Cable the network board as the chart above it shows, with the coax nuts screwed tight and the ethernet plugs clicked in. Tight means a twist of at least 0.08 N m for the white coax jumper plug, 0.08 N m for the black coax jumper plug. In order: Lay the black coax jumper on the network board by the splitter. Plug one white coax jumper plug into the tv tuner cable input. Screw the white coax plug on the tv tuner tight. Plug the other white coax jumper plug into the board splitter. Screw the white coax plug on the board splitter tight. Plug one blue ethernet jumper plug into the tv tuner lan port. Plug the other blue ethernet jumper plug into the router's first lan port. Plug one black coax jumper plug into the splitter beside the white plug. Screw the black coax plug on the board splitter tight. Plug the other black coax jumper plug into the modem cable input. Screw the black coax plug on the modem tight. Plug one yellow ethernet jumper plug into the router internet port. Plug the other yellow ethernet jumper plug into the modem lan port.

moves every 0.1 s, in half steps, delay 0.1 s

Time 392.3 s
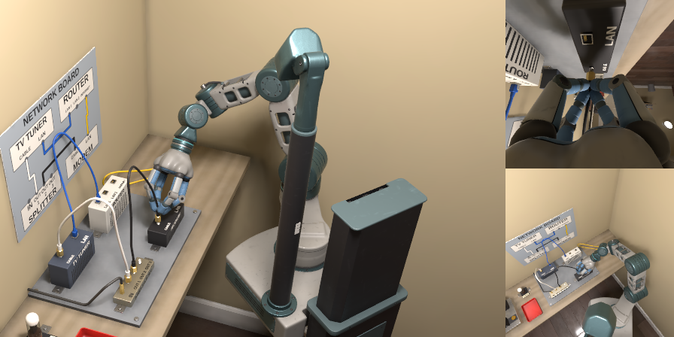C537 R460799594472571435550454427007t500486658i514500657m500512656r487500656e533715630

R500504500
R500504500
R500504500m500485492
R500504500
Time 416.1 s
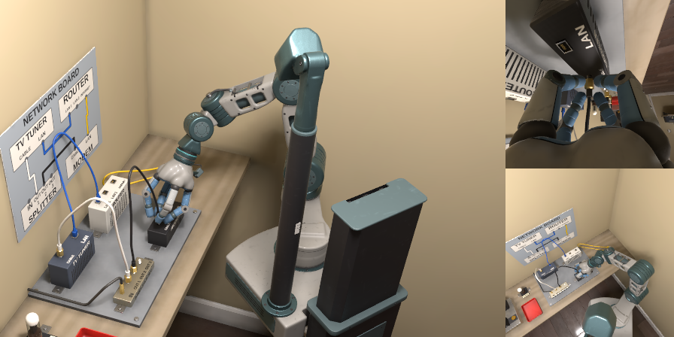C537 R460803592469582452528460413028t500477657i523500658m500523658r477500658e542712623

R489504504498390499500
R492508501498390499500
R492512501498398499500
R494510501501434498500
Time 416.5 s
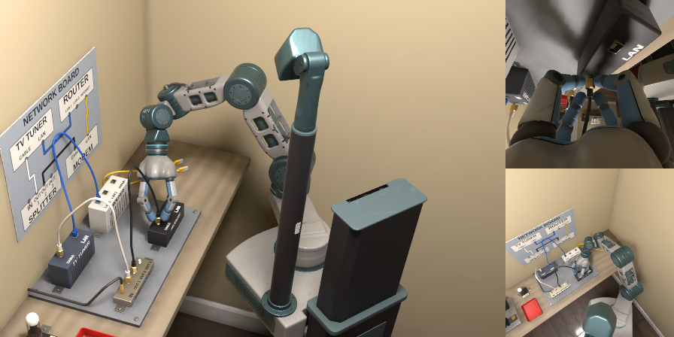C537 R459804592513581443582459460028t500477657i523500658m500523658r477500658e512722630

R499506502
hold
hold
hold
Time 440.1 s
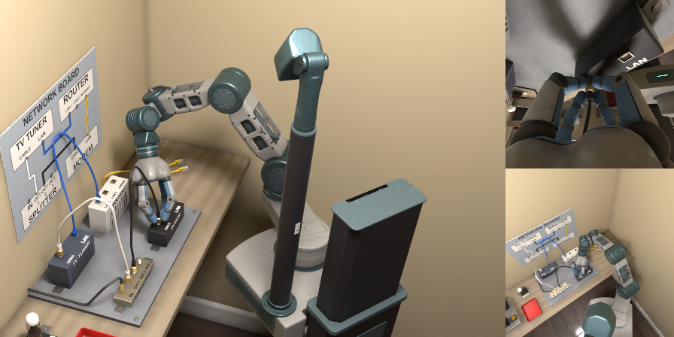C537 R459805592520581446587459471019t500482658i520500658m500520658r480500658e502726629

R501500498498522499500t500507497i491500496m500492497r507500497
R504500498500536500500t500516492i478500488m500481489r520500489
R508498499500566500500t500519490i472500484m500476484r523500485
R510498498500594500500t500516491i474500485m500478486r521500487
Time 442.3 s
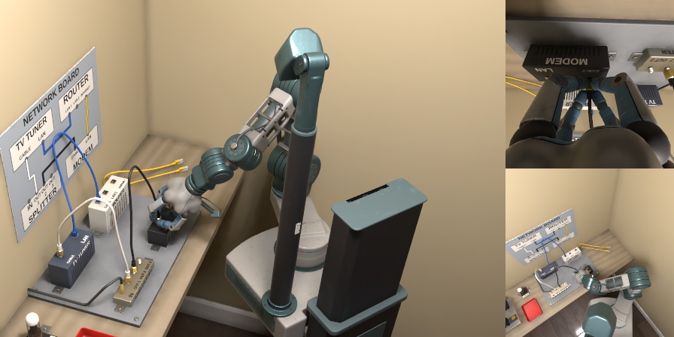C537 R460804591444581515427459446015t500482657i516500657m500517657r483500657e544711614

Rt500495500i507500501m500505501
Rt500498500i504500501
Ri501500501
hold
hold
hold
Rt500501500
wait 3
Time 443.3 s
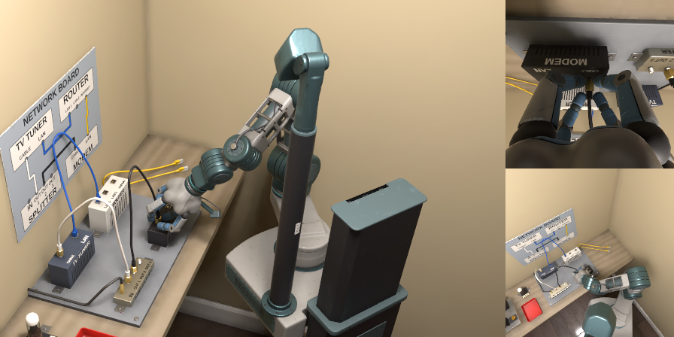C537 R460805591443581515427459446026t500478657i523500658m500523657r477500657e543711614

R500498500
R503494500
R507488498
R510482498
R514474496
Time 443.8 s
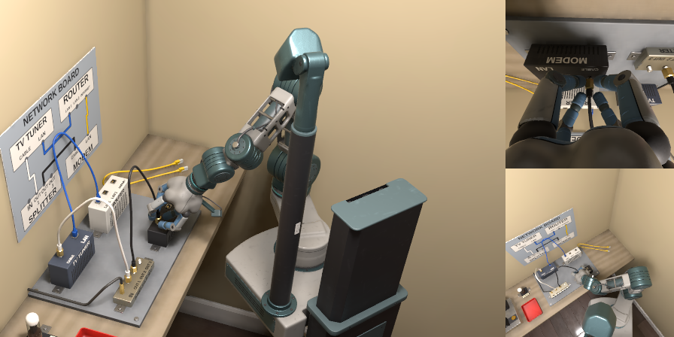C537 R461803591444581515427459446026t500478657i523500658m500523657r477500657e544711614

R519464495
R522462495
R519466495
R514476496
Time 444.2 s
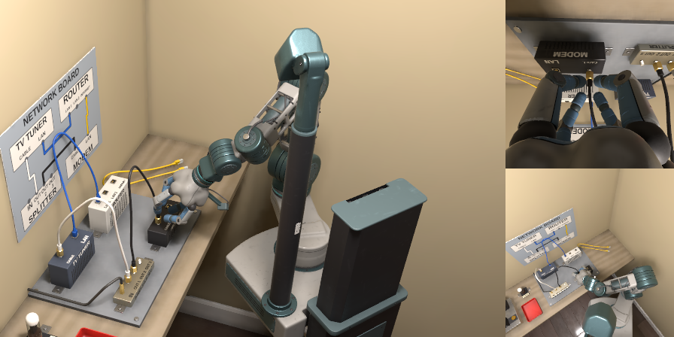C537 R465796590443581515427459446026t500478657i523500658m500523657r477500657e549710619

R505486497
hold
R500500500
hold
hold
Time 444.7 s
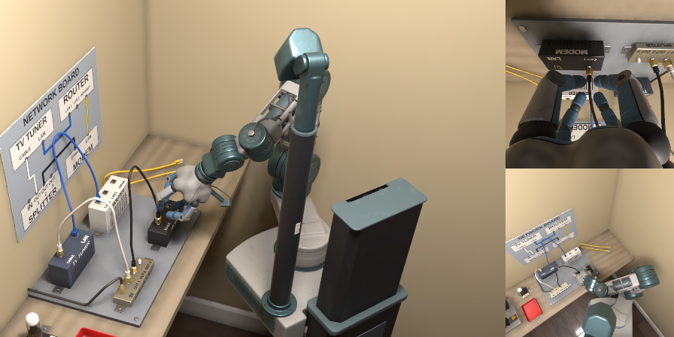C537 R467793589444581515427459446026t500478657i523500658m500523657r477500657e550710620

hold
R516502518501494493500t500502499i496500498m500497498r502500499
R534502541503488484500t500506498i490500496m500491496r509500497
R547504568508484475500t500502499i496500498m500496498r503500498
R552506585510482466500t500505497i491500496m500491496r509500496
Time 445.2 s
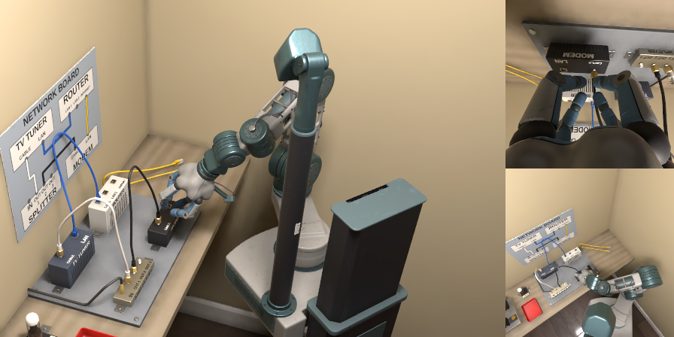C537 R470793593447584513427463443021t500480656i519500656m500520656r480500656e554711624

R544506597515482460500t500497501i504500502m500505502r496500502
R534506603517480457500t500501500i498500500m500499500r502500500
R519506605517478457500t500505498i494500497m500494497r507500497
R508506609516478456500t500509496i488500494m500488494r513500494
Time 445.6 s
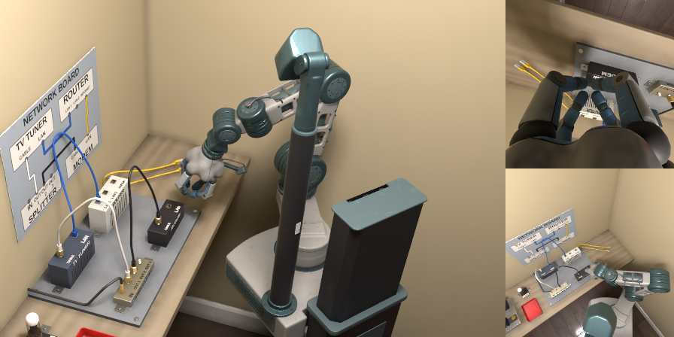C537 R480795613469594516430489430018t500481656i517500655m500518655r482500655e563711625

R499506611513478456500t500496502i506500503m500505503r494500503
R487506612509478458500i510500505
R477506611506476461500
R470506608504474461500
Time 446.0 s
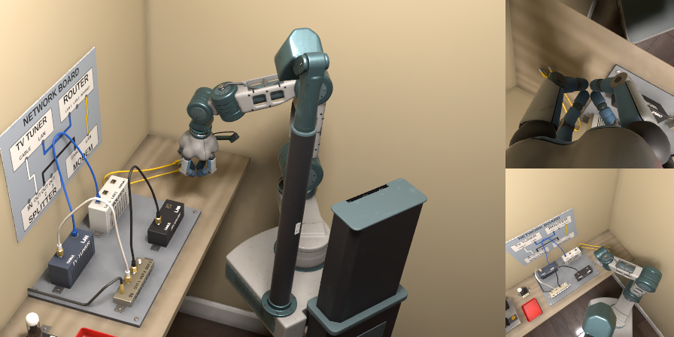C537 R481796637497598521444516419016t500482656i516500656m500517656r483500656e550711620

R457510602499472463500
R443516596498470465500
R429528582501464464500
R422542560506460461500
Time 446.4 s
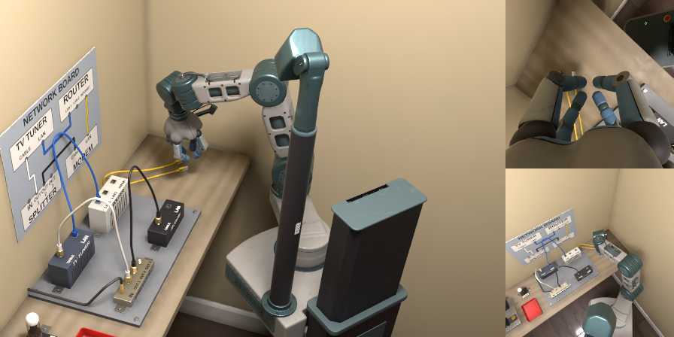C537 R475797656516596521464525410022t500479657i521500657m500520657r479500657e523715623

R433558527513468459500
R455566501520478460500
R481556495520488470500
R494540498518494481500
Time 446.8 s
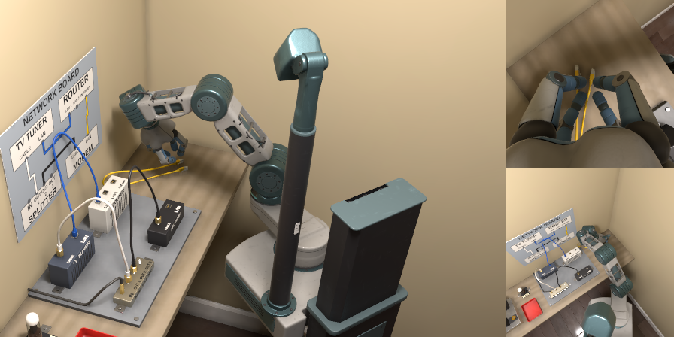C537 R461809667539586532498536407022t500479657i521500658m500520657r479500657e488729620

R500522500510498491500
R498510499
R498502499503500500500
hold
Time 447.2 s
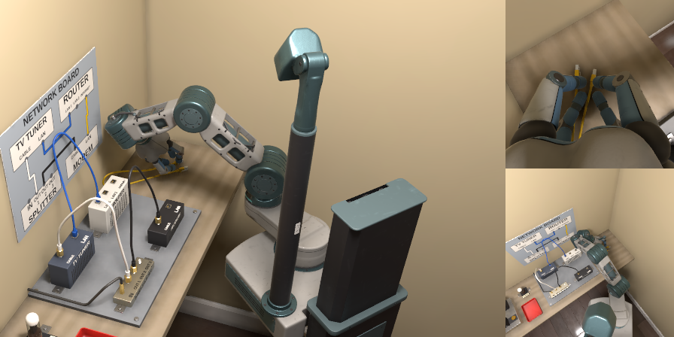C537 R461814667546580539503542409022t500479657i521500658m500520657r479500657e480734617

hold
hold
R512516507t500501500i496500499m500497499r503500499
R523530514498498499500t500507497i488500495m500489495r512500495
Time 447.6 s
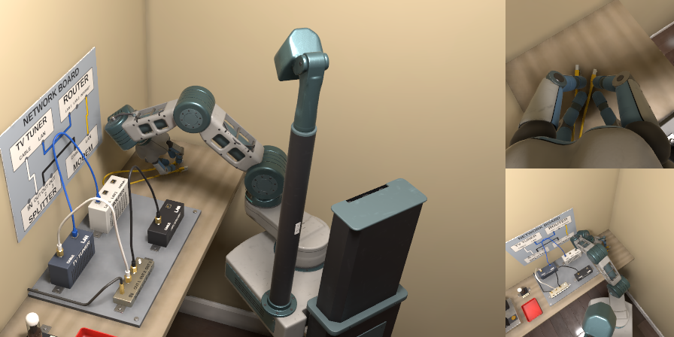C537 R461814667546579540503543410022t500479657i521500658m500520657r479500657e480734617

R523530514t500502499i495500498m500496498r505500498
R515522507t500508496i488500494m500488494r512500494
R506514502t500499501i500500501m500501501r499500501
R503508503t500504498i493500497m500494497r506500497
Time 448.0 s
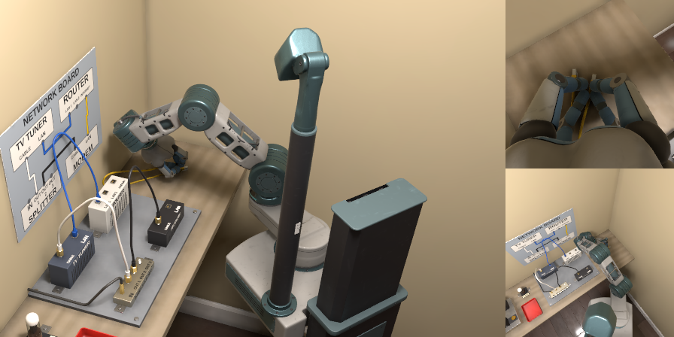C537 R465820669546579540504543410010t500484655i512500654m500513654r487500654e483734619

R506504502t500507497i488500494m500488494r512500494
R510500503500502500500t500496502i507500503m500506503r493500503
R518500497500512500500m500507504r491500505
R520500488500520500500
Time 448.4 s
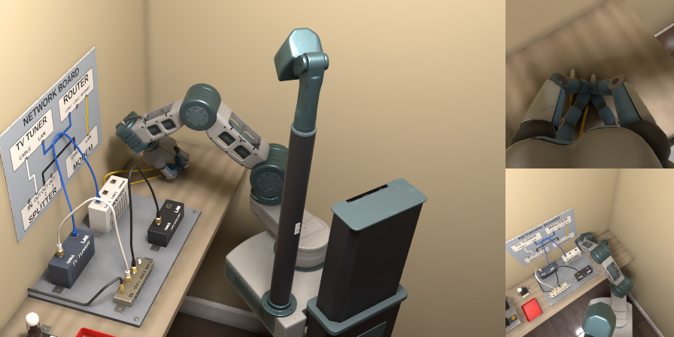C537 R466821670546579539504543410007t500487654i510500654m500513655r489500654e484734620

R521500481500524500500i505500502m500503502r493500503
R521502478500526500500t500500501m500501500
R521502478500526500500r494500502
R521504478498526499500
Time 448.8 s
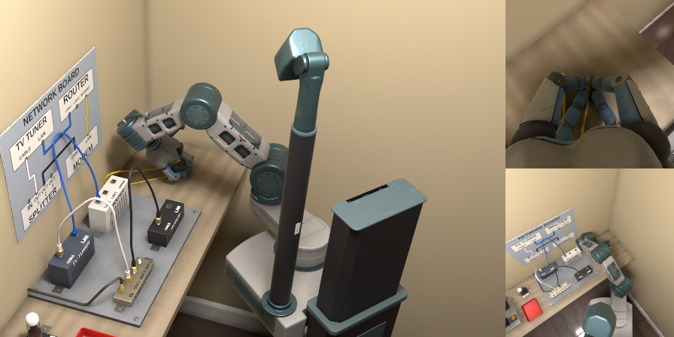C537 R470821666552580532489543411019t500481657i518500657m500519658r483500657e484734621

R521504478498526499500
R521504478498526499500r495500502
R522504477498526499500r495500503
R520504475498526499500
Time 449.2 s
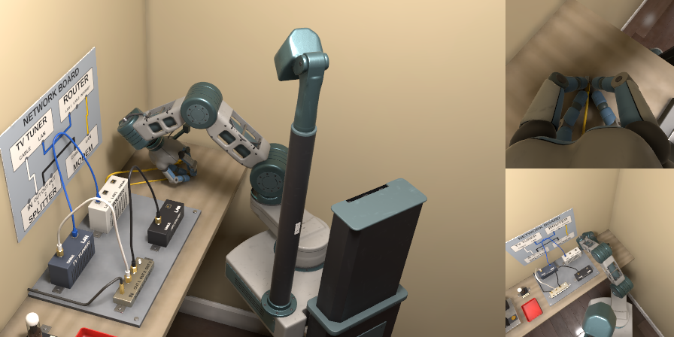C537 R474821662556580522472543414018t500481658i519500657m500519657r481500657e485734622

R519504477498526499500
R518504476497526497500
R519504474497524497500
R519504474498524499500
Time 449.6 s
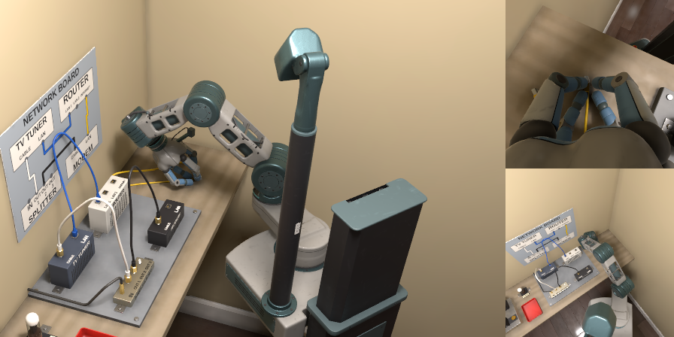C537 R478820657559580511457543421018t500481658i519500658m500519657r481500657e487734623

R519504474498524499500
R517504473498524499500
R519506464497528500500
R529504456497530500500
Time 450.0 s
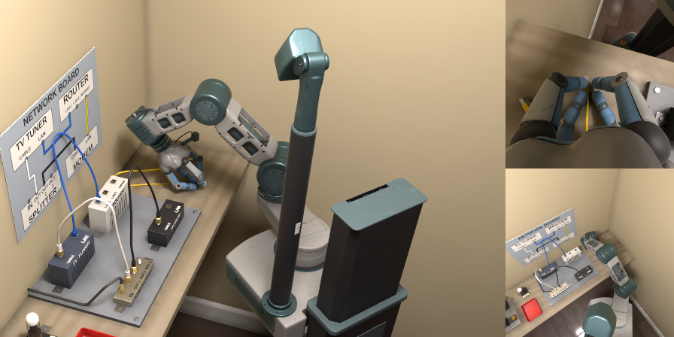C537 R481821651561579501444544430018t500481658i519500658m500519657r482500657e491733626

R551502464498520499500
R569502474r494500503
R578502482
R580502486r494500503
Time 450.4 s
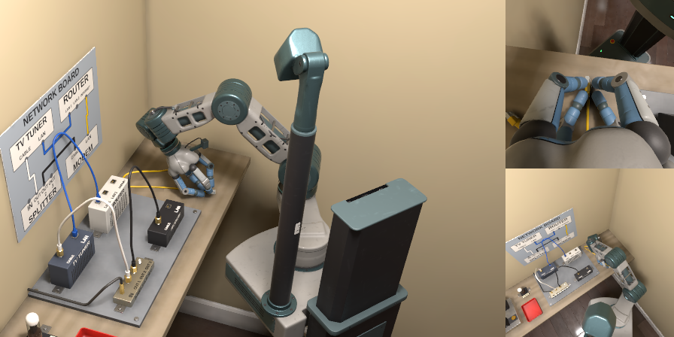C537 R490821644560579493435544438018t500481658i519500658m500519657r482500657e507733628

R577502486r497500501
R571502486
R553504490r498500501
R531506494
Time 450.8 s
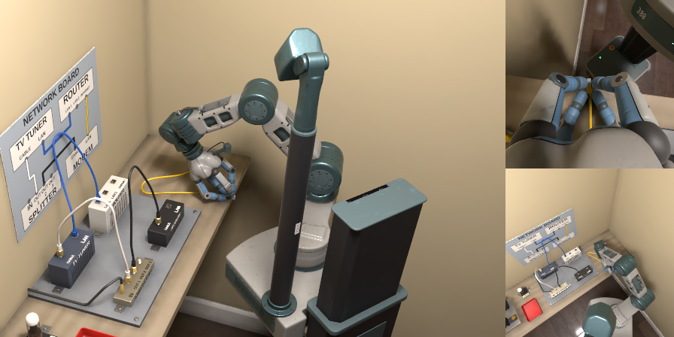C537 R506821640560579492435544438018t500481658i519500658m500519657r481500658e523731626

R518508497
R515508497
R518508497r498500501
R521508497r499500500
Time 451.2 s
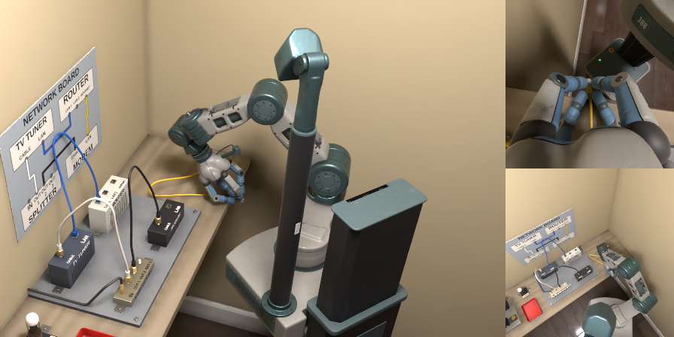C537 R512822639560579492435544438019t500481658i519500658m500519657r481500658e528730626

R522510495
R522510495e519504493
R522508495r499500500
R521506497r499500500
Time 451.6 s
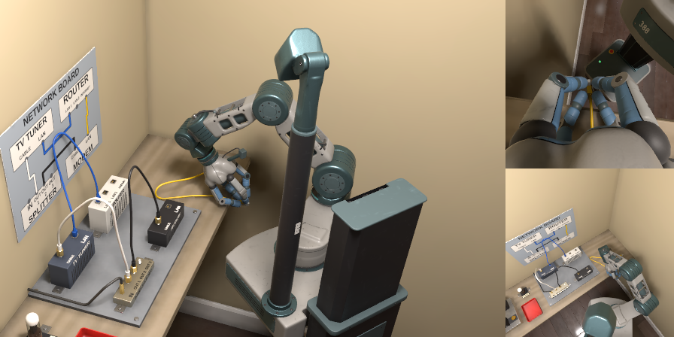C537 R516824638560579492434544438019t500481658i519500658m500519657r481500658e531731625

R513504497r501500500
hold
R500500500
hold
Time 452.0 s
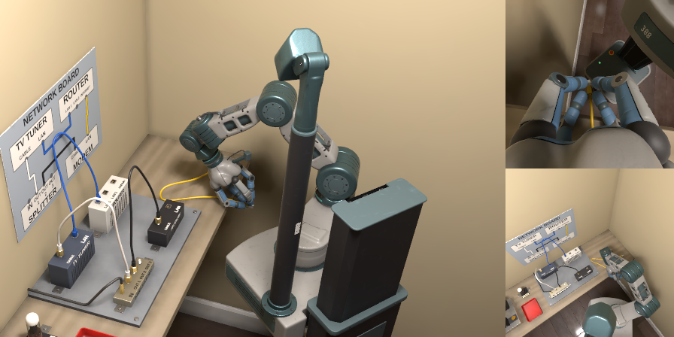C537 R519825638560579492435543438019t500481658i519500658m500519657r480500658e533730624

hold
R499500502t500496500i504500500m500504500r496500500
R497500500
R497500500t500496500
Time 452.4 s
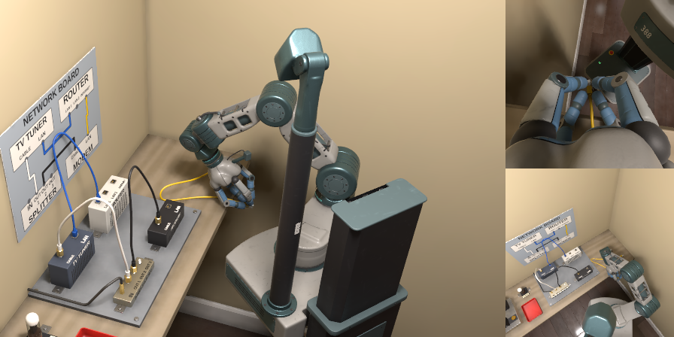C537 R519825638560579492435543438020t500481658i519500658m500520657r480500658e533730624

R497500500i502500500r498500500
R496500502r498500500
Rr497500500
hold
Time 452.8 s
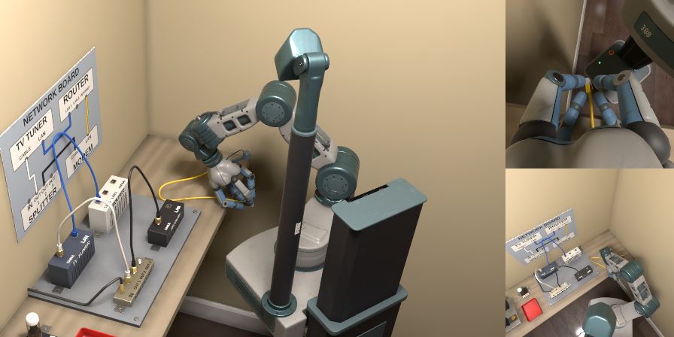C537 R519825638560579492434543438027t500477658i523500658m500523657r479500657e533730624

Rr496500501
hold
Rr495500501
hold
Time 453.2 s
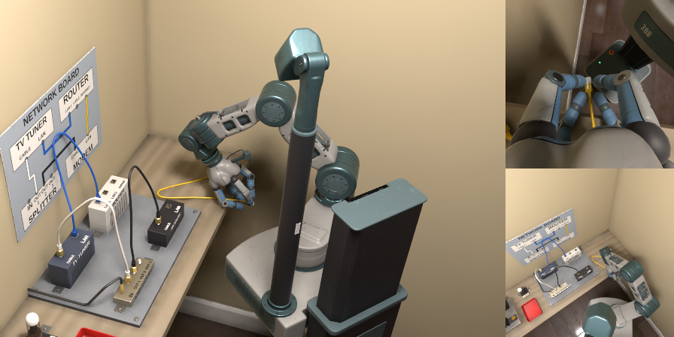C537 R519825638560579492434543438027t500477658i523500658m500523657r479500656e533730624

Rr494500502
hold
hold
Rr494500502
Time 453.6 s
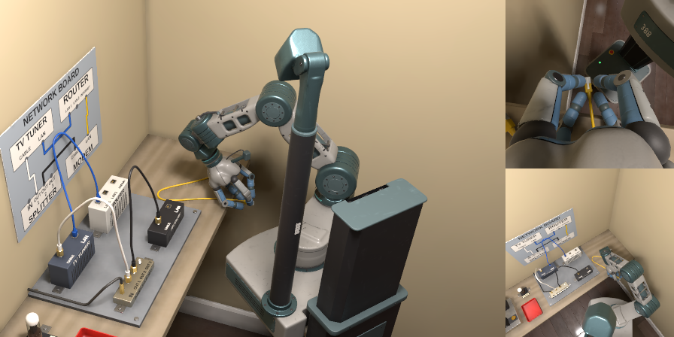C537 R519825638560579492434543438027t500477658i523500658m500523657r478500657e533730624

Rr494500502
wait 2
Rr494500503
Rr493500503
R497502500498494496500
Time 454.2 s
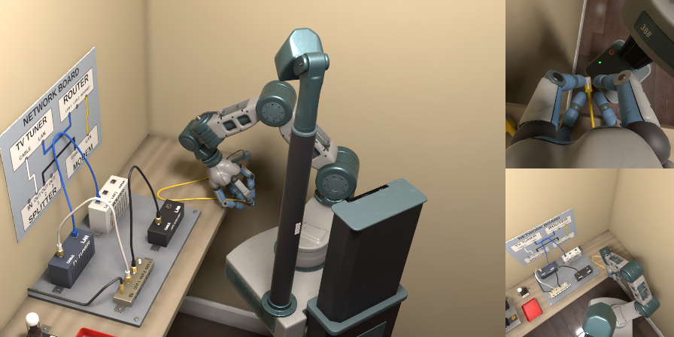C537 R519825638560579492434543438027t500477658i523500658m500523657r478500657e533730624

R497500500499486492500
R494500501501482490500
R494502501502484491500
R494502501501490493500r494500501
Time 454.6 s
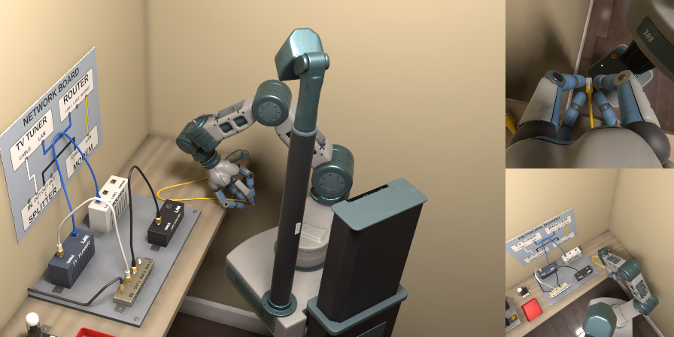C537 R519824638564577497441546434027t500477658i523500658m500523657r477500658e529730623

R496502499500494497500
hold
R497504500
Rt500503500i497500500m500493500r499500500
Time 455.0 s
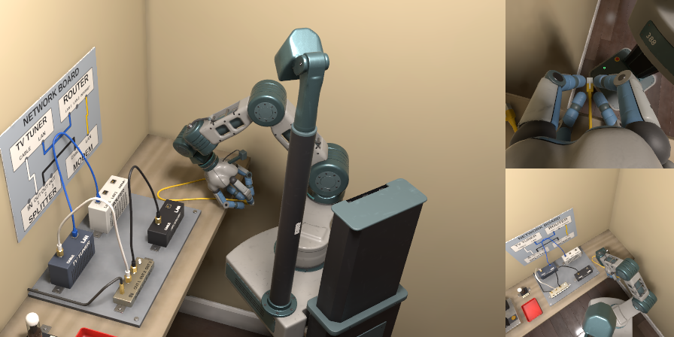C537 R518824638565576500444548432027t500477658i523500658m500523657r477500657e527729623

Rm500489497r507500501
Rm500489497r510500498
Rm500488495
Rm500487494
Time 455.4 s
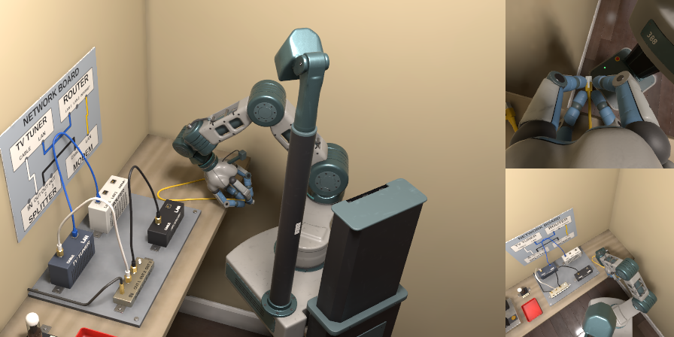C537 R518824638565576500445548432017t500479658i520500658m500515656r482500657e527730623

Rm500486493r507500498
Rm500488493r508500498
Rm500489494
Rm500491495
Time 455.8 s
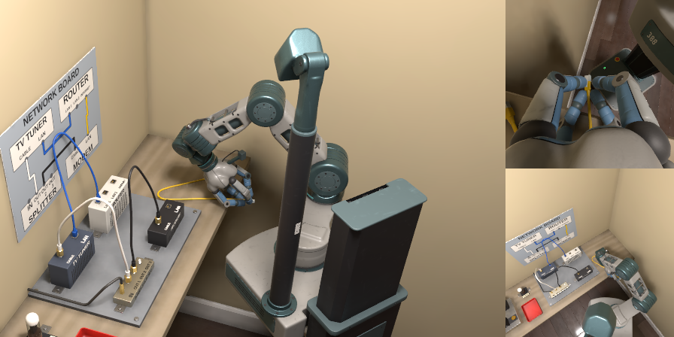C537 R518824638566576500445548432014t500480658i520500658m500512655r482500658e526730623

Rr509500496
hold
hold
hold
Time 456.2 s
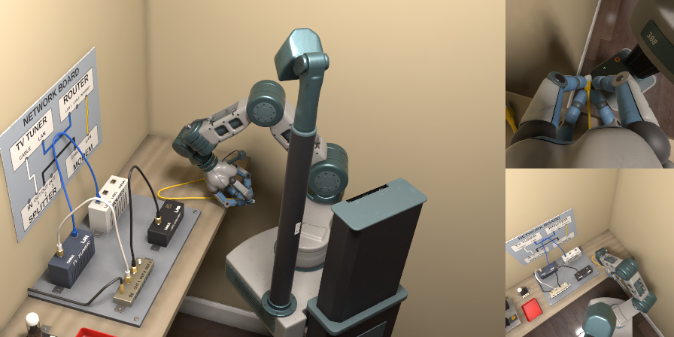C537 R518824638566575500445548432013t500480658i520500658m500512655r482500659e526730623

R500496500
R500490500
R500484500
R501478498
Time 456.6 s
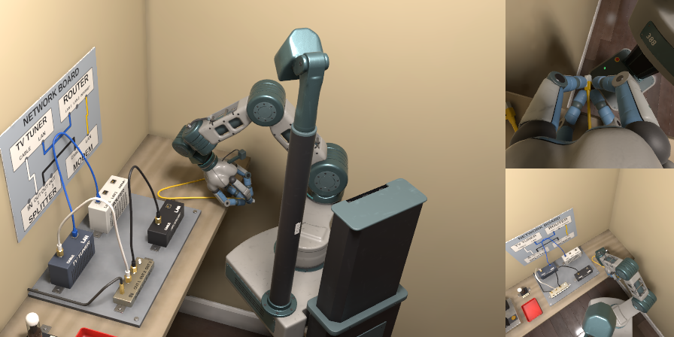C537 R518823638566575500445548432013t500480658i520500658m500512655r482500659e527729623

R500472500
R500470500
R500480500
hold
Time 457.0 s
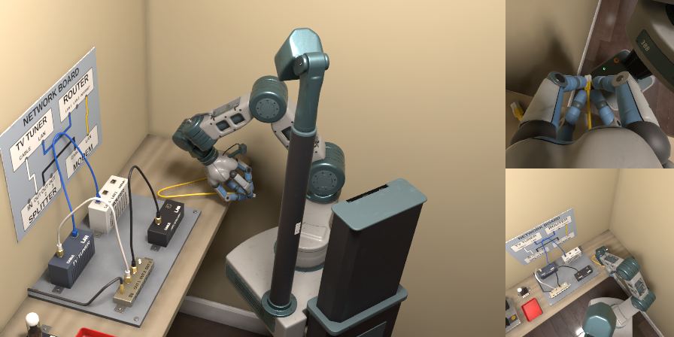C537 R518819638565576500445548432013t500480658i520500658m500512655r482500659e528726622

hold
R500500500
hold
hold
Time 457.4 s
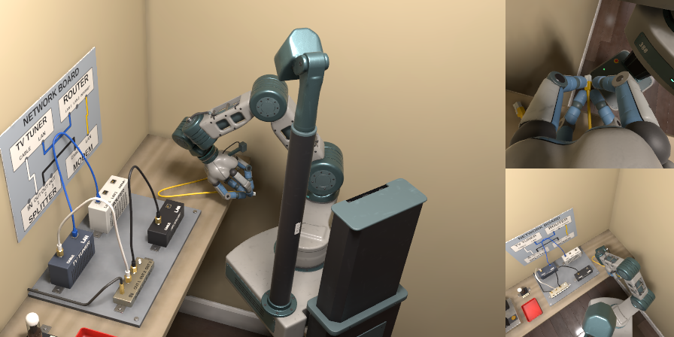C537 R518817638566575500445548432013t500480658i520500658m500512655r482500659e528725622

Rm500493500r515500493
hold
hold
Rm500493499r515500492
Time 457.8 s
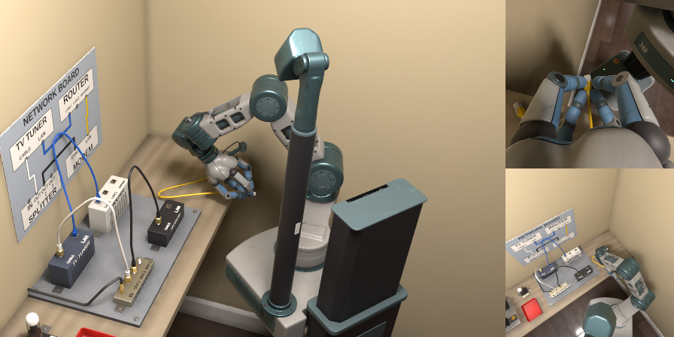C537 R518817638566575500445548432013t500480658i520500658m500512657r482500659e528725622

Rm500493499
Rm500493499
hold
hold
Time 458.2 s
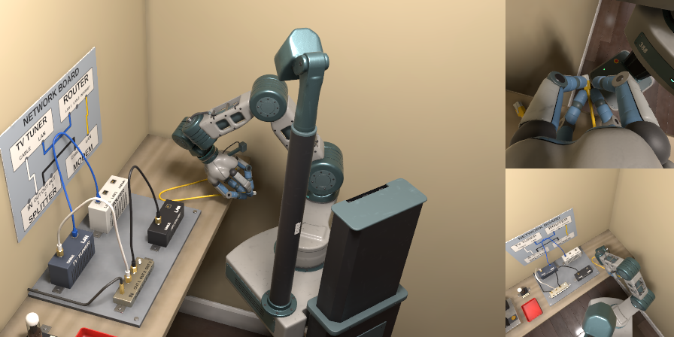C537 R518817638566575500445548432013t500480658i520500658m500512659r482500659e528725622

hold
hold
hold
R501484498501502511500
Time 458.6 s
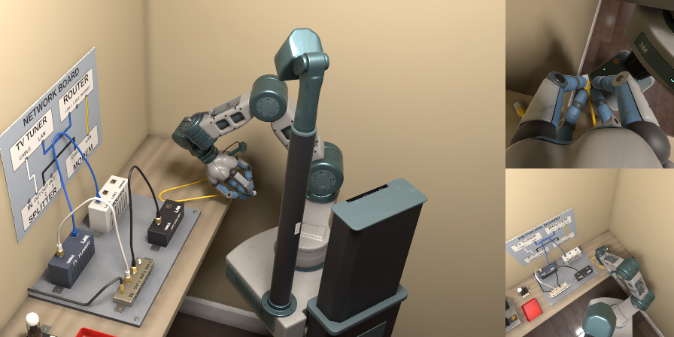C537 R518817638566575500445548432014t500480658i520500658m500513660r483500658e528725622

R501464498501506524500
R503446500502510538500
R498436499503512547500
R493432496505512551500
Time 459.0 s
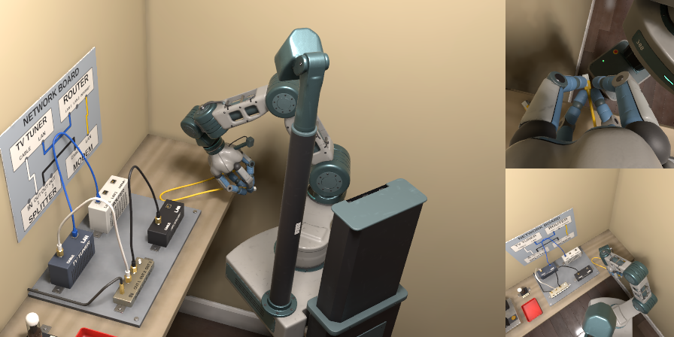C537 R518812638556583499438542434014t500480658i520500658m500513660r483500658e541720621

R487432494508512553500
R478436492508512553500
R469438490509512552500e598478467
R455442488509512552500e581482474
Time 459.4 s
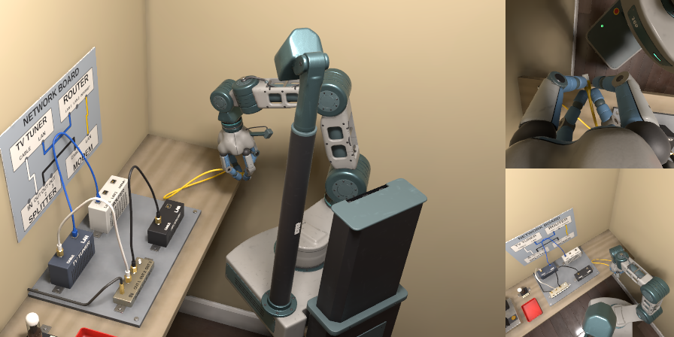C537 R515798637522598500421518441014t500480658i520500658m500513660r483500658e568713614

R443446487506512552500e568488481
R430452481503512552500
R416458479502510551500
R404466480500510547500
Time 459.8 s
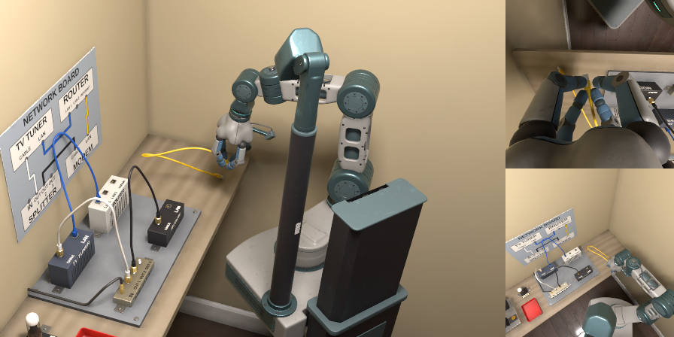C537 R501785634479598507415485450014t500480658i520500658m500513660r483500658e583711609

R399474481497510544500
R396484481498508540500
R393494481496506536500
R389500483497504531500
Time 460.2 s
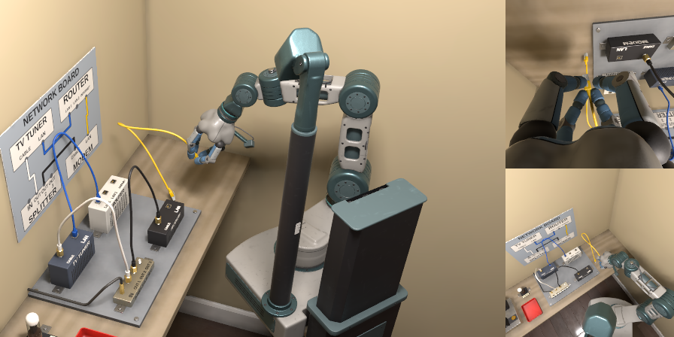C537 R479779630450586508420458456014t500480658i520500658m500513660r483500658e582711610

R391506484497504529500e434504526
R391512484498504524500e426506527
R391518484501502521500
R390524482502502520500
